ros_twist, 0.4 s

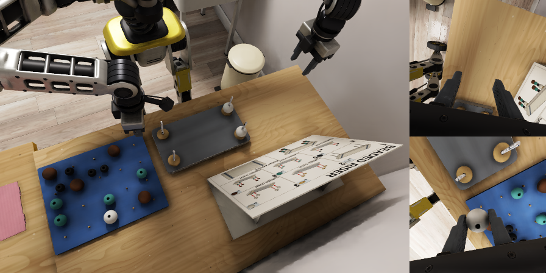R 369 -157 127, 0 -1 -100, 96 -27 0, 34. L 377 370 175, 0 0 -100, 100 4 0, 53. Base. Camera 682 -173 740, -32 26 -91, 42 90 11

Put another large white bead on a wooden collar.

right_twist: {linear: {x: 0.004, y: 0.104, z: 0.029}, angular: {x: 0.00, y: 0.01, z: 0.60}}
right_gripper: {position: 0.030}
left_twist: {linear: {x: 0.000, y: 0.000, z: 0.000}, angular: {x: 0.00, y: 0.00, z: 0.00}}
left_gripper: {position: 0.053}
cmd_vel: {linear: {x: 0.000, y: 0.000}, angular: {z: 0.000}}
